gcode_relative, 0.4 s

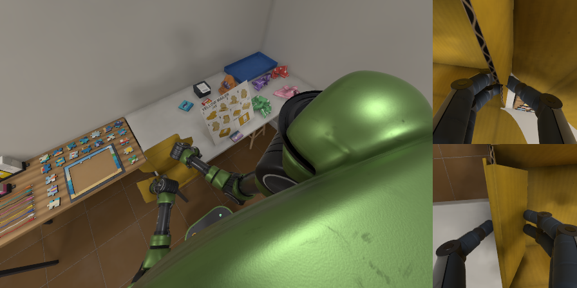R 475 -149 39, 0 6 -100, -3 100 6, 40, tips 0 -23 145, 12 34 147, -12 34 147. L 496 71 48, 58 -17 -79, 12 99 -12, 0, tips 0 8 143, 12 -7 146, -12 -5 146. Base. Camera 85 -40 925, 41 -30 -86, -59 -80 0

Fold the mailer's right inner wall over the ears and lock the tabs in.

T1 G91 G1 X-1.2 Y-0.9 Z-5.3 A-0.6 B0.0 C-0.5 S31.8
T1 M100 (thumb) 0.0 5.8 0.0
T2 M100 (thumb) 0.0 0.0 0.9
T2 M100 (index) 0.0 1.0 0.0
